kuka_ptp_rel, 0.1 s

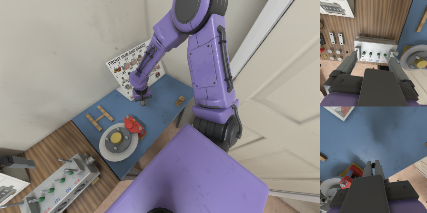R joints 146 16 5 118 -22 -37 59, 442 -259 109, 1 0 -100, -44 -90 -1, 12. L joints 164 -7 -10 115 28 -60 0, 448 286 244, 0 0 -100, 0 -100 0, 94. Torso joints 757. Base. Head -46 56. Camera 99 -51 660, 39 -40 -83, -72 -70 0

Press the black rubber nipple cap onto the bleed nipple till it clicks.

R: PTP_REL {A1 1.91, A2 -1.77, A3 2.49, A4 1.53, A5 1.76, A6 -0.69, A7 2.28}
R: GRIP(0.1)
L: PTP_REL {A1 0.10, A2 -0.01, A3 -0.01, A4 -0.07, A5 0.03, A6 -0.20, A7 0.09}
SET_torso({t1 -1.0})
